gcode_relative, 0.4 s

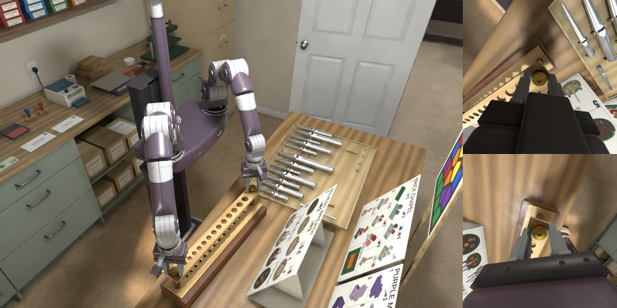R 333 -556 164, -1 0 -100, -92 -39 1, 37. L 396 -96 163, -1 0 -100, 82 58 0, 37. Base. Camera 784 -1009 1147, -36 68 -63, 88 47 0

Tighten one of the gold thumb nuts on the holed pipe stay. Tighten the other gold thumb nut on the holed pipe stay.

T1 G91 G1 X0.3 Y0.8 Z-0.4 A0.0 B0.1 C0.4 S18.6
T2 G91 G1 X-0.1 Y-0.8 Z0.1 A0.2 B-0.4 C0.4 S18.6
